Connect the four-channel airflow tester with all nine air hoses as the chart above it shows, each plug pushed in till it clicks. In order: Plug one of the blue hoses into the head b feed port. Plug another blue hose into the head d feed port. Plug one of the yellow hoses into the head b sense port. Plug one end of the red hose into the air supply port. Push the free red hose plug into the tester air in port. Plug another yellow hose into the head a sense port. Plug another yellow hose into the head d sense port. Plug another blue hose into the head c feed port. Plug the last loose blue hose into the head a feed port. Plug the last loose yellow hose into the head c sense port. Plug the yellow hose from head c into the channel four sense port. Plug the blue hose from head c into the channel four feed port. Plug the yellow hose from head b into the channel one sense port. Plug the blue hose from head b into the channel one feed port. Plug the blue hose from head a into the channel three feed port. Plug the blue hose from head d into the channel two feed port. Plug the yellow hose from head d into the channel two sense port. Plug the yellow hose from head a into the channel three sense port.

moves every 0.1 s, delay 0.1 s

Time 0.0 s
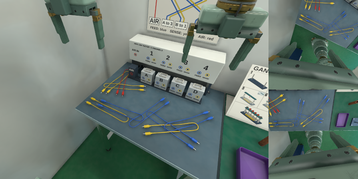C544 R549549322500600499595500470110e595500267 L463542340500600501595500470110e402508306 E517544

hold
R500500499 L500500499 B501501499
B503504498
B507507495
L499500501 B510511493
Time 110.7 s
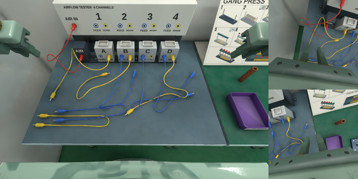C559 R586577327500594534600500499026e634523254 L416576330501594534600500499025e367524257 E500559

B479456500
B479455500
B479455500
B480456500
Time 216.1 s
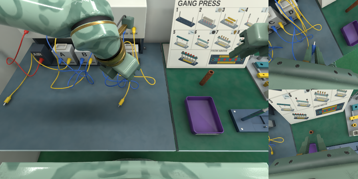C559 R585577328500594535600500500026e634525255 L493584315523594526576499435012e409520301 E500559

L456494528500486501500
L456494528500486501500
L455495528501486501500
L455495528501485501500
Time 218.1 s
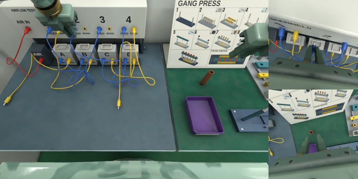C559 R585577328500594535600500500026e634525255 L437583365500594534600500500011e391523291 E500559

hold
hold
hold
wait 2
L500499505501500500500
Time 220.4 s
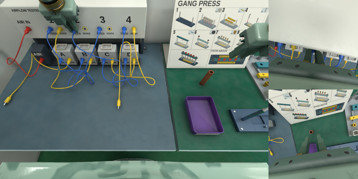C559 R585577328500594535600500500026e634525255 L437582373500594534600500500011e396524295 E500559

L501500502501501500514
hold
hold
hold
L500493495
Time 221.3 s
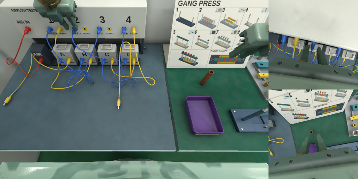C559 R585577328500594535600500500026e634525255 L437577369499594535600500503025e393521292 E500559

L498495481499481500500
L498496480500480500500
L499497479500481500500
L500497479500482500500
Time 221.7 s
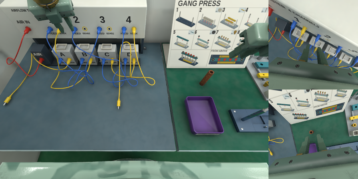C559 R585577328500594535600500500026e634525255 L436574360490594533595499530025e391517290 E500559

L501499479499482500500
L503500479499481500500
L505501480499481500500
L507501482500481501500
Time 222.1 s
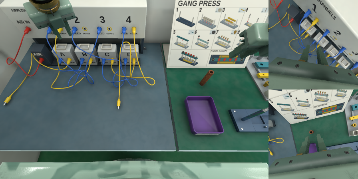C559 R585577328500594535600500500026e634525255 L437574351482594529583499555025e391515289 E500559

L509503482500481501500
L511504483499481500500
L513505485499482500500
L513506486500482500500
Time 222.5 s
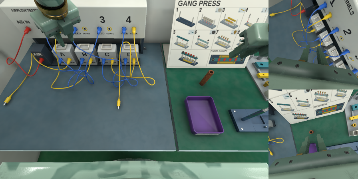C559 R585577328500594535600500500026e634525255 L441575344473594522564500577025e395514292 E500559

L514506486500482500500
L514507486500481500500
L514507487499481500500
L514507488499482499500
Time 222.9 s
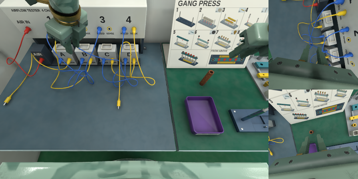C559 R585577328500594535600500500026e634525255 L447578337468594513537500593025e403516297 E500559

L514508487500482500500
L514508487500482500500
L514508487500482500500
L514509487500481500500
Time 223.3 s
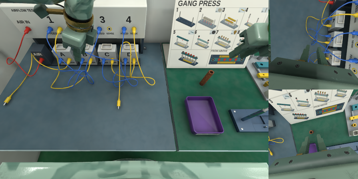C559 R585577328500594535600500500026e634525255 L453581332466594505513500599025e407518300 E500559

L514508487500481500500
L514508487500482500500
L514509487500482500500
L514509487500481499500
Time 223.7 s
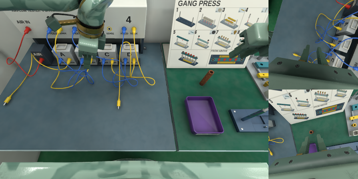C559 R585577328500594535600500500026e634525255 L459585327466594495485500599025e412522303 E500559

L514509488500481499500e505519504
L514509488500482500500
L514510487500482500500
L515509488500482500500
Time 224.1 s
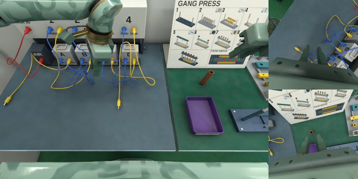C559 R585577328500594535600500500026e634525255 L466590321469594485455500589025e415532305 E500559

L515509488500481500500
L515509488500481500500
L515510487500481500500
L515510488500481499500
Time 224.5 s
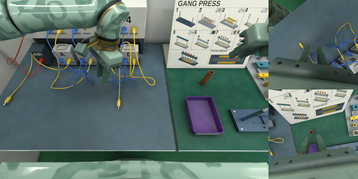C559 R585577328500594535600500500026e634525255 L472594316474594478434499575025e417537306 E500559

L514511488500481499500
L513512489500482500500
L512513490500482500500
L512515491500481500500
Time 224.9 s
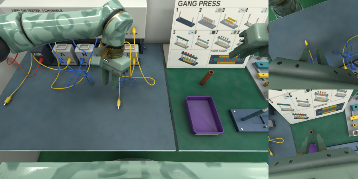C559 R585577328500594535600500500026e634525255 L479599311483594471414500550025e419548305 E500559

L510516492500481500500
L508517494500482500500
L506518496500482500500e496527491
L503519498500481499500
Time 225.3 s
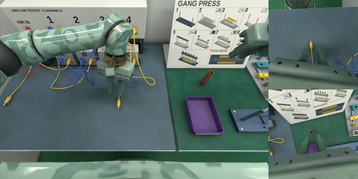C559 R585577328500594535600500500026e634525255 L483606308490594467404499527025e419556304 E500559

L502520499500481500500
L501515499500486500500
L501507499500493500500
hold
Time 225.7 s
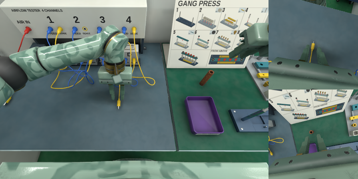C559 R585577328500594535600500500026e634525255 L484614308499594466400500502025e417565299 E500559

hold
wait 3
L499499499
hold
hold
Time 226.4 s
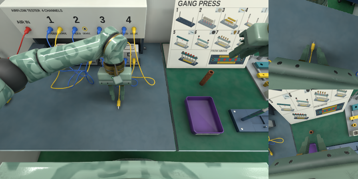C559 R585577328500594535600500500026e634525255 L484614308500594466400500500025e417566299 E500559

hold
L499509498507501500500
L499518497512502500500
L500520497511501500500
L501519498507501500500
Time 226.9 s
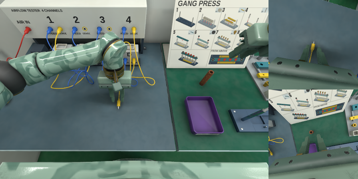C559 R585577328500594535600500500026e634525255 L483618307499597474400500502025e415568298 E500559

L500515499504500499500
L500510499
L500505500
hold
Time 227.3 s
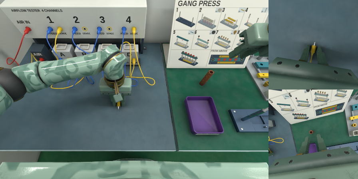C559 R585577328500594535600500500026e634525255 L484624307500598481400500502025e414571295 E500559

hold
hold
L499500499500500500474
hold
hold
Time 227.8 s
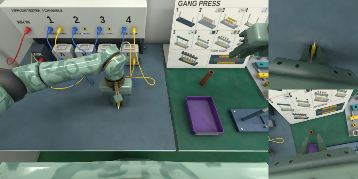C559 R585577328500594535600500500026e634525255 L484625307500598481400500502013e414572295 E500559

hold
L500497495500501500500
L499492487
L499489484499505501500
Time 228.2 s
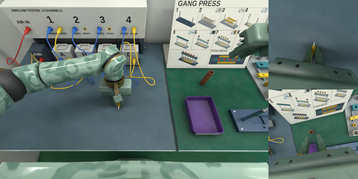C559 R585577328500594535600500500026e634525255 L484625306500598481400501502012e414572295 E500559

L499491486498511501500
L499493490497516500500
L498494491497518500500
L498494491497518501500
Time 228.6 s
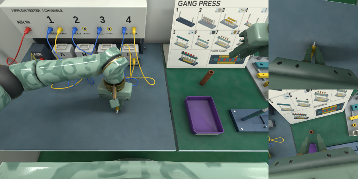C559 R585577328500594535600500500026e634525255 L483621300496598479401500517012e414569297 E500559

L499494491497517501500
L499494491497517501500
L498494491497517501500
L498494491497518501500
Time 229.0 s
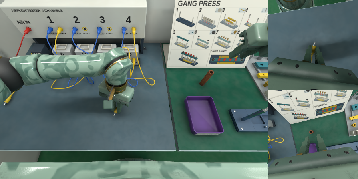C559 R585577328500594535600500500026e634525255 L482619297489597477409500542012e416564300 E500559

L498494491498517501500
L498494491498517502500e509492505
L498494492498518502500
L498494492498518502500
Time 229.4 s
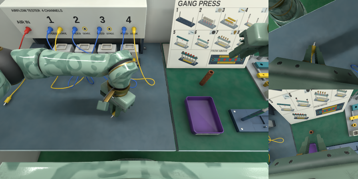C559 R585577328500594535600500500026e634525255 L481616293481595477424500565012e420560302 E500559

L499494492498517502500
L499489497498514502500
L499479505499510501500
L499473511500510500500
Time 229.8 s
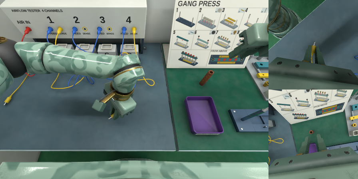C559 R585578328500594535600500500026e634525255 L481613290472594480442500582012e424555305 E500559

L499473512500514500500
L499474512500518500500
L499474513500519500500
L498475514500519500500
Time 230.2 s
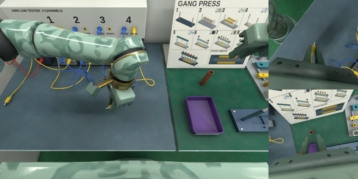C559 R585578328500594535600500500026e634525255 L480602295469594486460500592012e426543308 E500559

L497475515500520500500
L495477516500519500500e498475499
L493479518500519500500
L491482520500519500500
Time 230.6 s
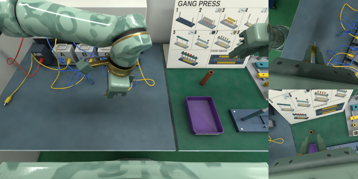C559 R585578328500594535600500500026e634525255 L479590303466594497492500600012e425528307 E500559

L489484522501519500500
L487488522501519500500
L485491522500519500500
L484493523500519500500
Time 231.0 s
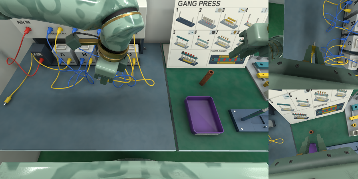C559 R585577328500594535600500500026e634525255 L475585311467594506517500599012e421521306 E500559

L483494523501519500500
L483495522501519500500
L484495523500519500500
L484496523500519500500
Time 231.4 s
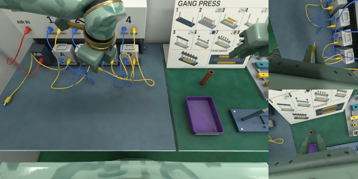C559 R585577328500594535600500500026e634525255 L467582322470594516548500588012e412515301 E500559

L484496523501519500500
L484496522501519500500
L484495522500519500500
L484495522500519500500e482503491
